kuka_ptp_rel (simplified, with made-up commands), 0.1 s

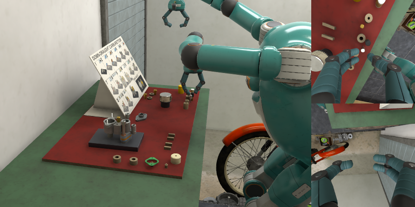R joints 112 85 -60 57 90 -113 -2, 540 -526 298, 1 0 -100, 100 1 1, 42, tips 0 -30 129, 12 29 130, -12 29 130. L joints 115 8 -75 75 -94 89 -70, 407 -183 74, 0 -1 -100, -95 -32 1, 19, tips 0 18 146, 12 -17 147, -12 -17 147. Torso joints 392. Base. Camera 303 1259 610, 17 -91 -39, -98 -19 2

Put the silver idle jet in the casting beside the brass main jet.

R: GRIP(42.0)
L: PTP_REL {A1 -0.40, A2 -0.36, A3 -0.50, A4 -0.49, A5 -0.35, A6 -0.30, A7 -0.19}
L: GRIP(18.8)
